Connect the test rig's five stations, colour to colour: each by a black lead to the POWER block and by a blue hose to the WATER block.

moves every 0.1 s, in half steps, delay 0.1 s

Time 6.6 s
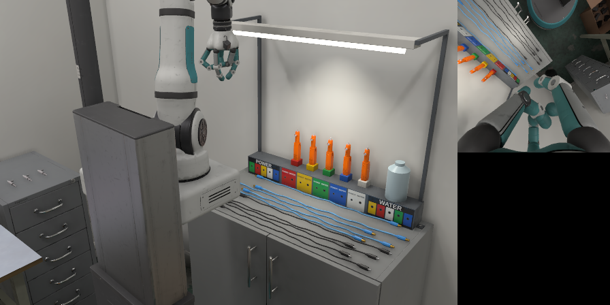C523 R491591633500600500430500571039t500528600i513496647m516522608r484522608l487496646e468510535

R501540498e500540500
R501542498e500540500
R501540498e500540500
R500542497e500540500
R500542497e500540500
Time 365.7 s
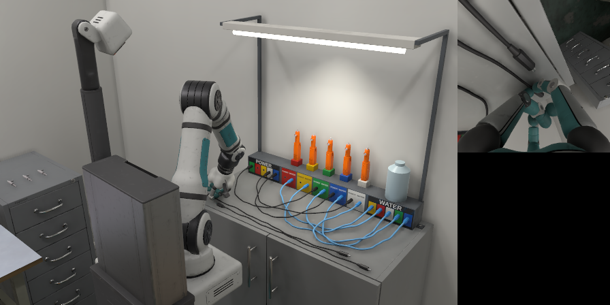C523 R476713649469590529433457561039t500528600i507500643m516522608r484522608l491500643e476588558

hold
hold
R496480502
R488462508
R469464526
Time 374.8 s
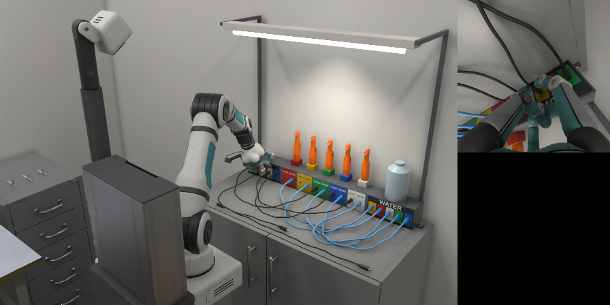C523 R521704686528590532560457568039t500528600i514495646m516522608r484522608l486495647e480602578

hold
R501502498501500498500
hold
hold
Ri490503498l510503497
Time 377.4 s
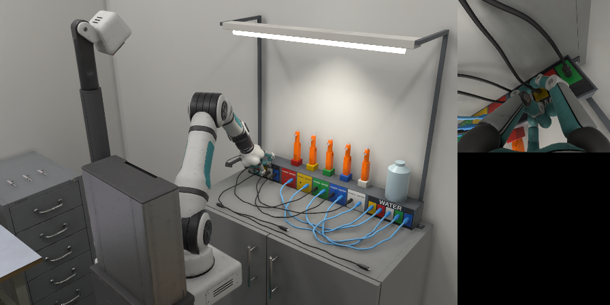C523 R523705688536585540556447563038t500528600i509491644m516521607r484521607l493491644e479602577

R513496513
R513496513504500498500
R508498506
R503502500
R498504496
R497504495i478510483l521508483
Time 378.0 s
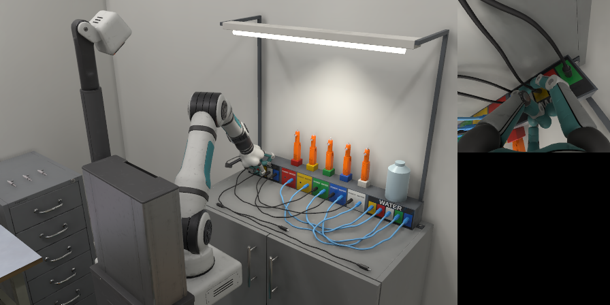C523 R523705688536584541556446563039t500528600i509492644m516522608r484522608l493493643e479601577

R498502496i477507483l522505483
Ri477504483l522503484
Rl521502484
hold
Ri503503502l497500503
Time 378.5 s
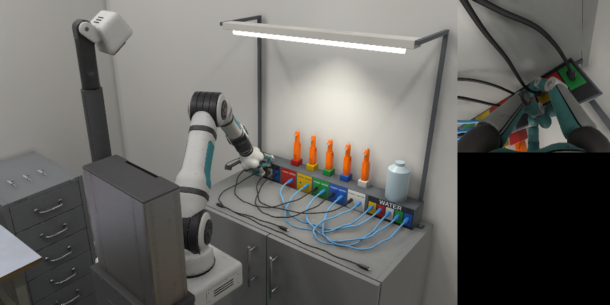C523 R523706687537584540556446563039t500528600i505494642m516522608r484522608l496497641e479601577

Ri509502504l490499506
Ri508502504
R500496500500500500500i510503504l488499505
Ri506501502l489499504
Ri501500500l493500502
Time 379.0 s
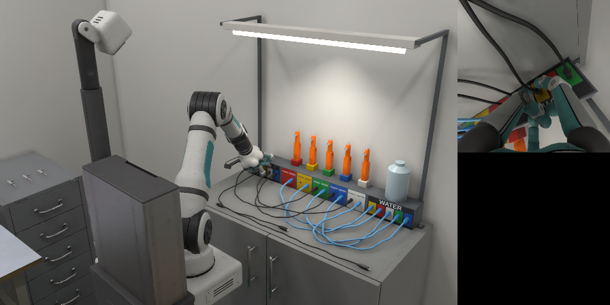C523 R522705687537584541556445562039t500528600i516497648m516522608r484522608l485495647e479601577

Rl496500501
Ri498499499l500500501
Rl502500500
Ri499500500l505500499
Ri499500500l506500498
Rl505500498
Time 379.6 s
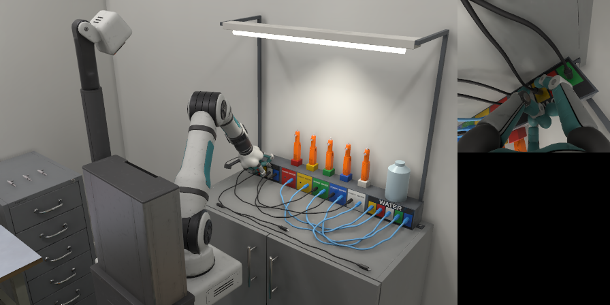C523 R523705687537584541556445562039t500528600i514496647m516522608r484522608l487496647e479601577

Rl500500499
R500498497l498500500
R495482491497500503500l497500501
R491462480496502505500
R491454454495514506500
R495458429492528507500
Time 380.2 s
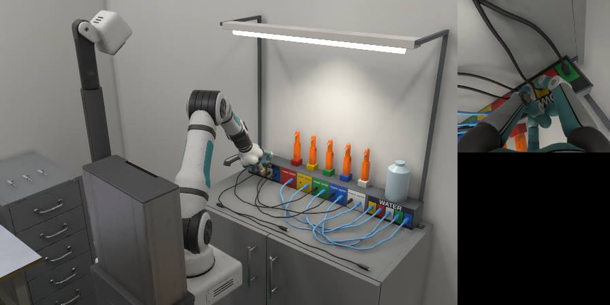C523 R521700684535585538558448562039t500528600i514496647m516522608r484522608l487496646e477597572

R502472409494540508500
R509486397495550506500
R515498392497554503500
R519506394497554503500
R520510395497554503500
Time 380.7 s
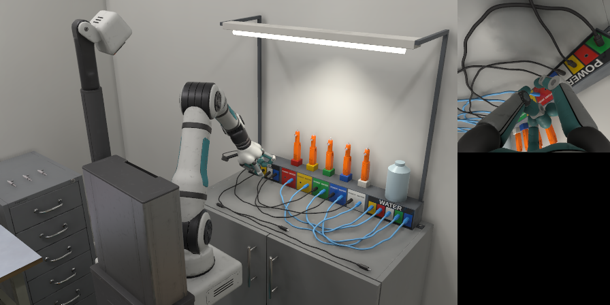C523 R523695660542588521580453538039t500528600i514496647m516522608r484522608l487496647e475589561

R520510395499556502500
R520510395499556502500
R520510395499554502500
R520510395499554502500
R520510395499554502500
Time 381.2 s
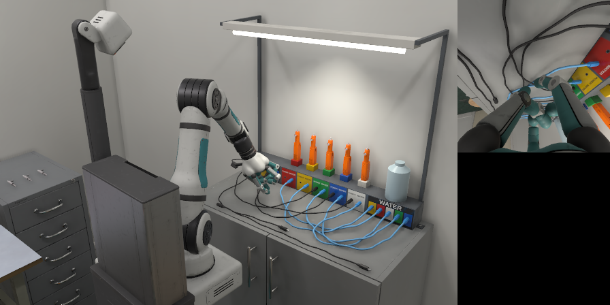C523 R528697628544590495589456488039t500528600i514496647m516522608r484522608l487496647e475584549

R520510398499552502500
R519510403500550503500
R518510414500544503500
R514508429499536502500
R509506448499528502500
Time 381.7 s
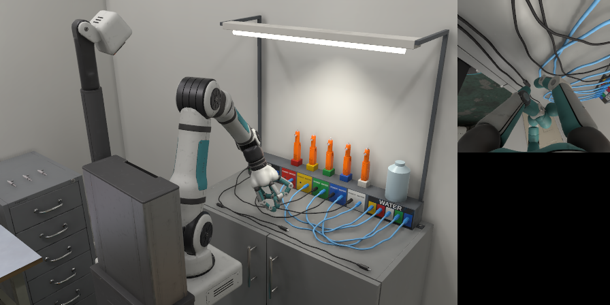C523 R533699603536591478577458452039t500528600i514496647m516522608r484522608l487496647e476582543

R508504465500520500500
R505502481
hold
hold
R500502500
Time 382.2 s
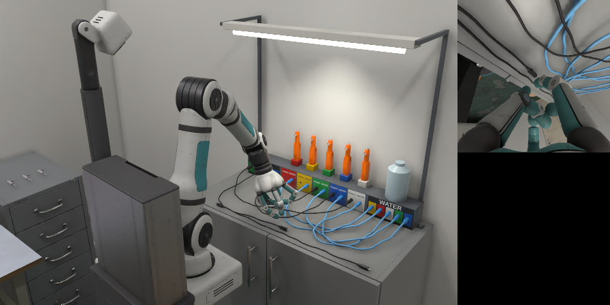C523 R534700594532591473569458441039t500528600i514496647m516522608r484522608l487496647e476581540

hold
hold
R501524498500504500500
R503544500500508500500
R503548500500506500500
R501542498500504500500
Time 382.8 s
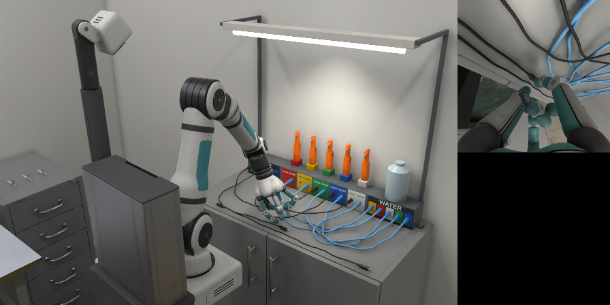C523 R535706595531591471567458439039t500528600i514496647m516522608r484522608l487496647e478583544

R500534497
R500524500
R501514498
Ri501498501l499497501
R501508496i502495502l498495502
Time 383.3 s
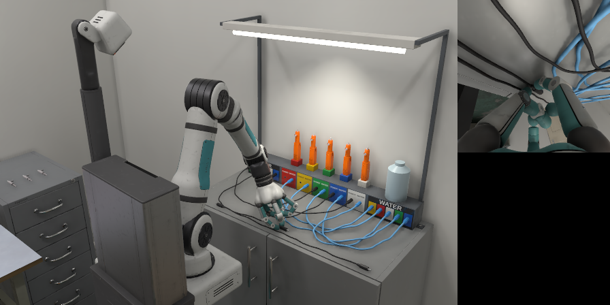C523 R535712595531591471566458438039t500528600i512498645m516522608r484522608l488498646e481585549

Ri504493503l496492503
Ri505491504l495490504
Ri487500495l513500495
Ri479504486l520504486
Ri481505486
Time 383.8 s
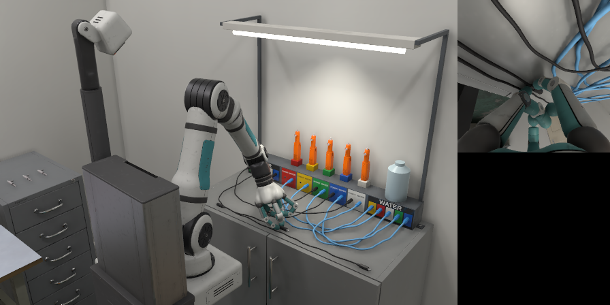C523 R535712595531591471566458438039t500528600i509497645m516522608r484522608l491497645e480585549

Ri486502489l514502489
Ri487500491l513499491
Ri487499492l513498492
hold
hold
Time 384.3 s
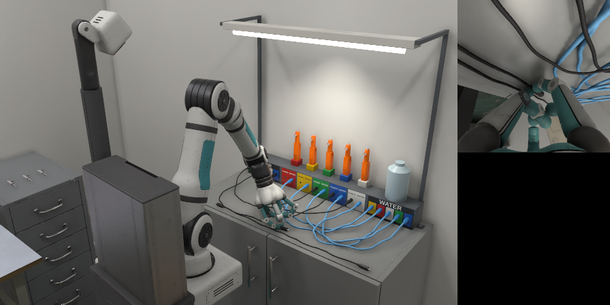C523 R535713595531591471566458438039t500528600i508499643m516522608r484522608l492499643e481585549

hold
hold
R503480497
R508458496500496500500
R522442505500484500500
R534438512500472500500
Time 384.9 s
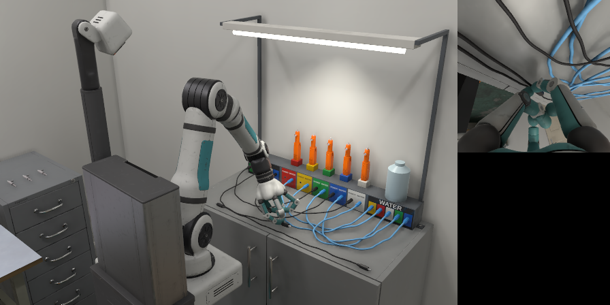C523 R536706594532591472568458440039t500528600i507498642m516522608r484522608l493498642e479584546

R539446519500464500500
R540458527500460500500
R536470532500460500500
R532480534500458500500
R532482534500458500500
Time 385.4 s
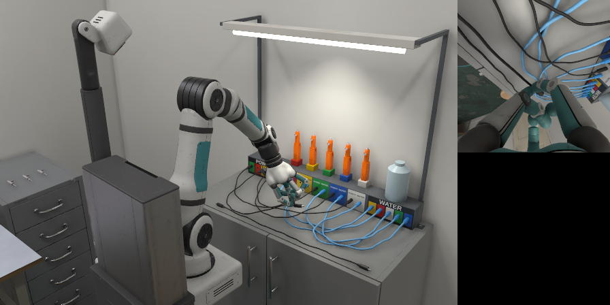C523 R547693602539591485585458468039t500528600i507498642m516522608r484522608l493498642e477581539

R530484532500458500500
R528486535502458501500
R523488539502456501500
R513494544501456498500
R505502551501454498500
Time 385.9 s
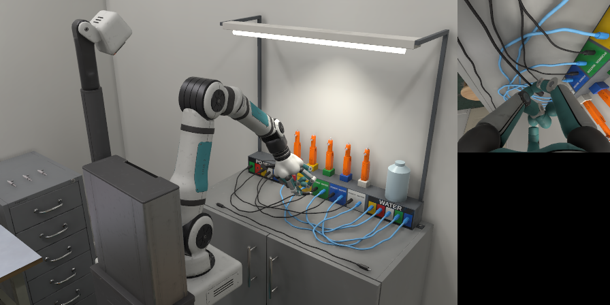C523 R554689613541591502591459505039t500528600i507498642m516522608r484522608l494498642e478581539

R496508556500452500500
R493510559500452500500
R491514559502452501500
R489518561502452501500
R486530566500454500500
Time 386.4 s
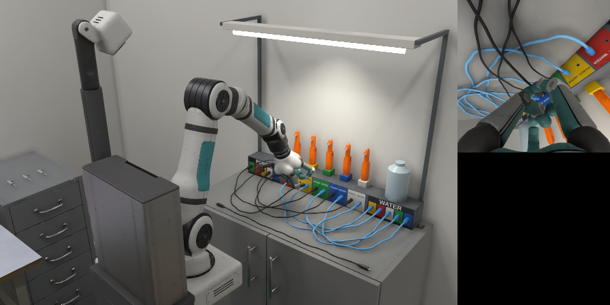C523 R552692632535591522577459548039t500528600i507498642m516522608r484522608l494497642e482584545

R483544569500456500500
R493548566502466501500
R508542560502478501500
R515534548500488500500
R514524534501494498500
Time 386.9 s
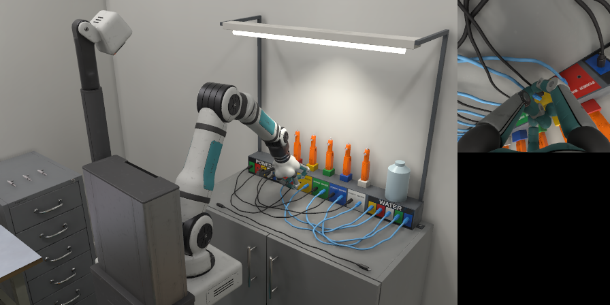C523 R552703648528591530562459567039t500528600i507498642m516522608r484522608l494497642e488590556

R507512516
hold
R500500497502500501500
hold
hold
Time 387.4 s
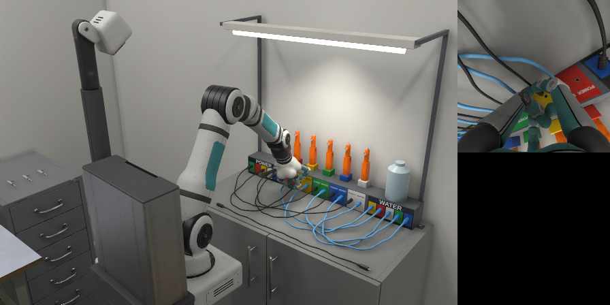C523 R553705652527591531561459568039t500528600i506498642m516522608r484522608l494497642e490593560

hold
hold
R502498501495500503500
R505496507492500507500
R507496508491500508500
R506496505492500507500
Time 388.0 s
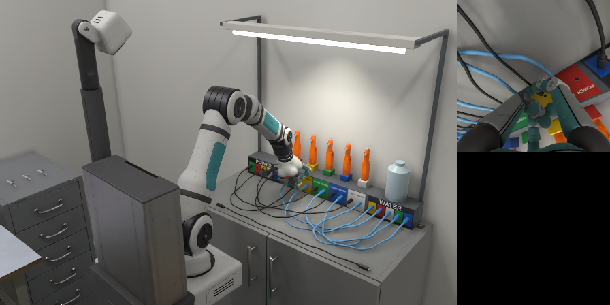C523 R554704653524593527562464569039t500528600i506498642m516522608r484522608l494497642e491594562

R506498505
R505500504
R505500504
R505500504
R506500505503500500500
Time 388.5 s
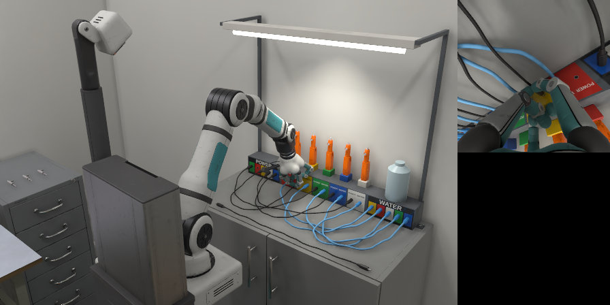C523 R555704654522594524563467570039t500528600i506497643m516522608r484522608l494497642e493596564

R505498507504500498500
hold
hold
hold
R503498503504500495500
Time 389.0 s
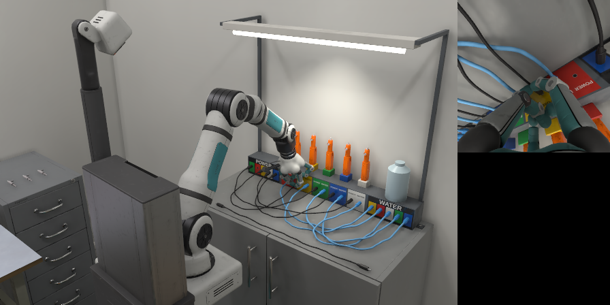C523 R556704655523594526563466570039t500528600i506495643m516522608r484522608l494494643e493596564

R506494505508500493500
R507494508508500493500
R508494506508500493500
hold
hold
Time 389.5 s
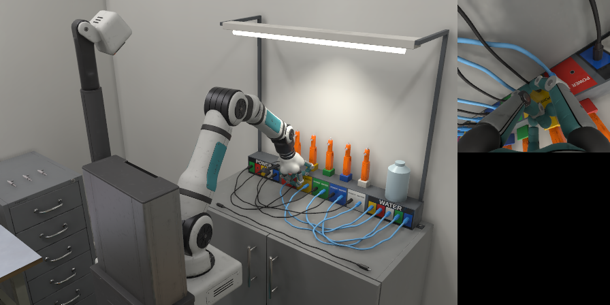C523 R556702656527592530561460568039t500528600i507492643m516522608r484522608l493492643e492595563

R505502504
hold
hold
R502502501
R501506498
R500508497
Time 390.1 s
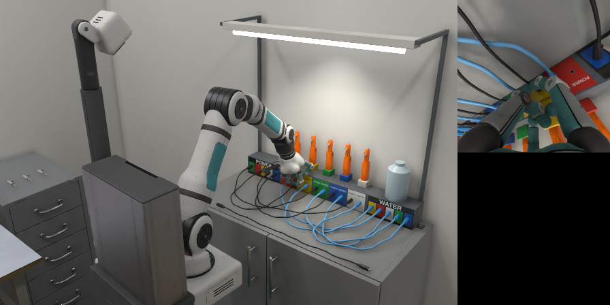C523 R556702656527591530561460568039t500528600i507493643m516522608r484522608l493493643e492595563

R498506496
hold
hold
hold
Ri500500499l500500499
Ri511496500l489496500
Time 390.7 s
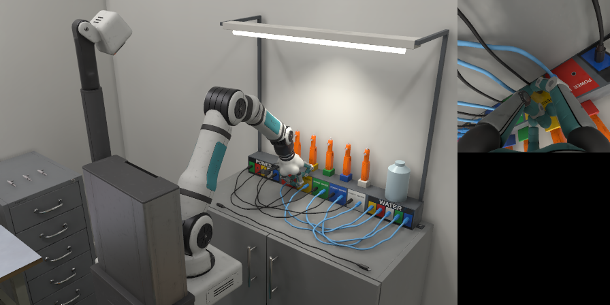C523 R556703656527591531561459568039t500528600i507496643m516522608r484522608l493495643e492595562

hold
Ri512496501l487496501
Ri504500503l496500503
Ri498503503l502503503
Ri495504502l506504502
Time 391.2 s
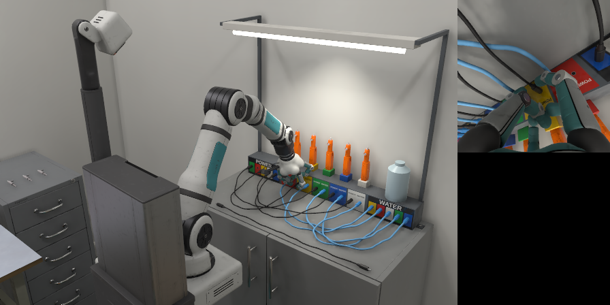C523 R556703656527591531561459568039t500528600i518493645m516522608r484522608l482493645e492595562

Ri496503501l504503501
Ri498501501
Rl501501501
hold
hold
R500506497504500495500
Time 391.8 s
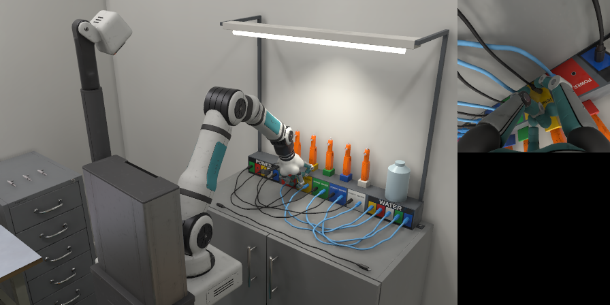C523 R556703656527591531561459568039t500528600i514495647m516522608r484522608l486496647e492595562

R500510497508500493500
hold
R498502499
hold
hold
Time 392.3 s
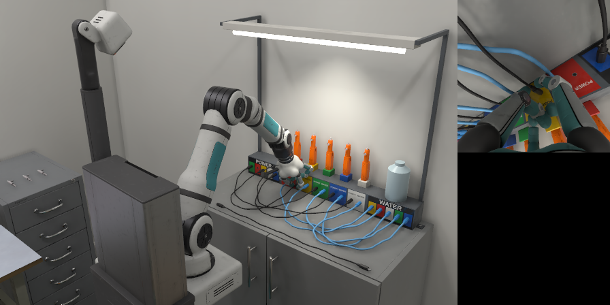C523 R556704656530589534560455566039t500528600i514495647m516522608r484522608l487496647e491594562

Ri490503497l511503496
Ri478507485l522507485
Ri479507485l521507485
R501500498501500498500i478507484l522506484
Ri478505483l522504483
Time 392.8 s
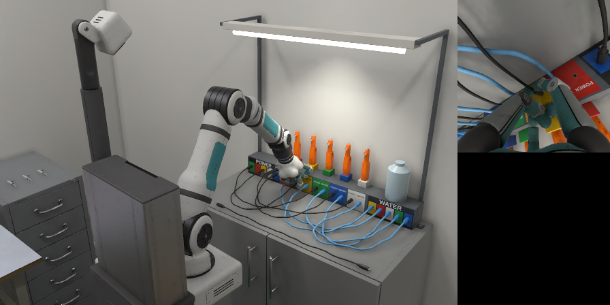C523 R556705655530589534560455567039t500528600i509499644m516522608r484522608l491500644e491594562

Ri478503483
hold
hold
Rl522503484
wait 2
R503502503
R505504504501500498500
R506502505504500498500
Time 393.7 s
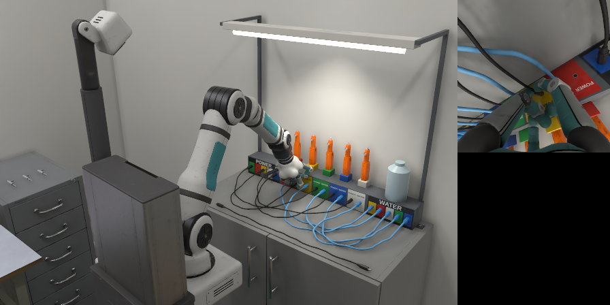C523 R556705655530589534559455566039t500528600i509499644m516522608r484522608l492499644e491594562

R508498506505500497500
R511496509505500494500
R511496512507500495500
R511496512505500497500
R513496513505500497500
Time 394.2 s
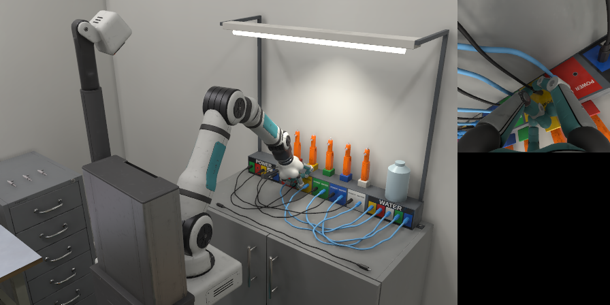C523 R557705656533587537558451565039t500528600i509496644m516521608r484522608l492496644e491594562

R513494516507500495500
R515494517
hold
hold
hold
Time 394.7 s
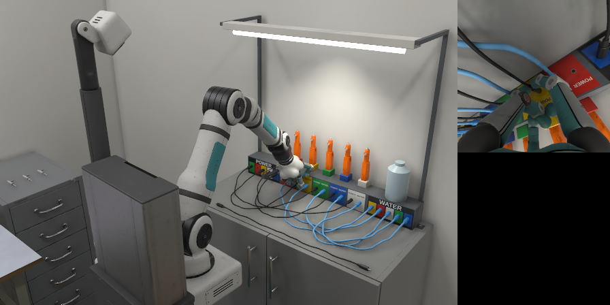C523 R558704657535586538557448564038t500528600i509491645m516521607r484521607l492492645e491594562

R513498513504500498500
hold
R509500508
R503504503
R498506496
R497506495l522509484
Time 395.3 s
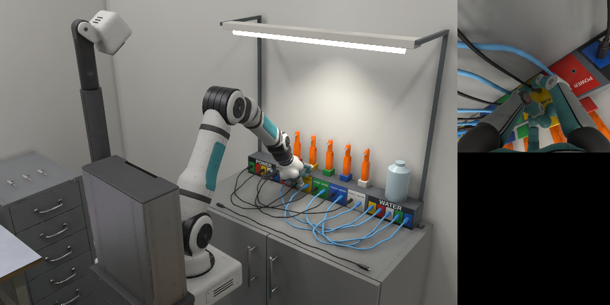C523 R557705657535585539557447563039t500528600i509493644m516522608r484522608l492493644e491594562

R498504496i477506483l522505484
Ri477504483l522502484
Ri477503483
hold
Ri494501494l504501496
Ri511497500l489497500
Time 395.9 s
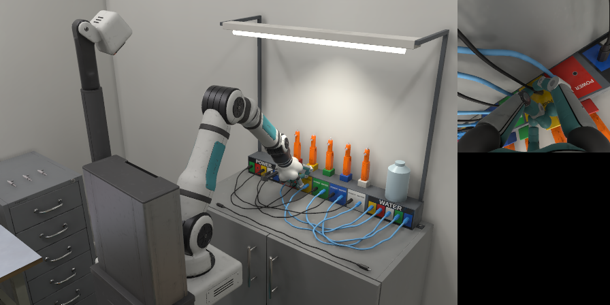C523 R557705656535585540557447563039t500528600i510497644m516522608r484522608l492498644e491593561

hold
Ri511497499l489496500
R500502497i505499501l488496503
Ri501500503l494498505
Ri497501503l498500505
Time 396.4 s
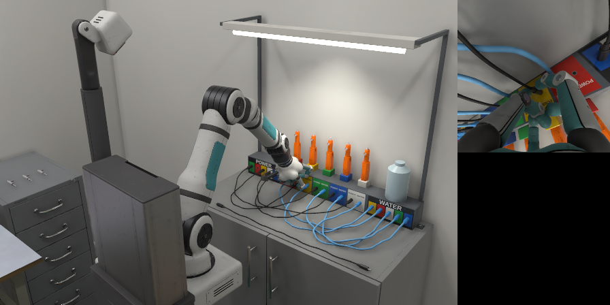C523 R557705657536585540557447563039t500528600i515495641m516522608r484522608l488496640e491593561

Ri497501503l500500504
Ri499500503l498499504
Rl496498505
Rl495497505
Rl497498503
Rl498499501
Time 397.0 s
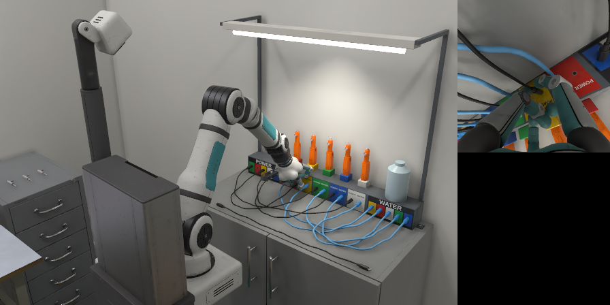C523 R557705656536585540557447563039t500528600i514495646m516522608r484522608l488496647e491593561

R500498497l499499500
R493482492499498502500
R484464485496496502500
R465454477495484503500
R444458470493470505500
